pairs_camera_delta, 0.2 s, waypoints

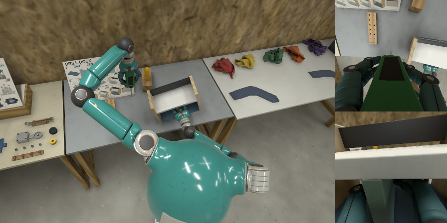R 57 -64 1393, -30 -80 51, 92 -38 -4, 9, tips 0 -17 145, 12 9 145, -12 9 145. L -202 -163 1159, -6 59 81, 96 -20 21, 35, tips 0 25 145, 12 -27 146, -12 -26 146. Base. Camera 1235, 7 -58 -81

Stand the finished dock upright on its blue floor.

R: position x=-3 y=+13 z=+13 rotation rx=-3.0 ry=-9.0 rz=+5.5 grip=-9 thumb thumb_x=+0 thumb_y=+44 thumb_z=-32 index index_x=+0 index_y=-28 index_z=-16 middle middle_x=+0 middle_y=-30 middle_z=-17 | L: position x=+0 y=+0 z=-2 grip=-15 thumb thumb_x=+0 thumb_y=-43 thumb_z=-27 index index_x=+0 index_y=+37 index_z=-16 middle middle_x=+0 middle_y=+36 middle_z=-16 | base forward=+0 left=+0 turn_left=+0.0
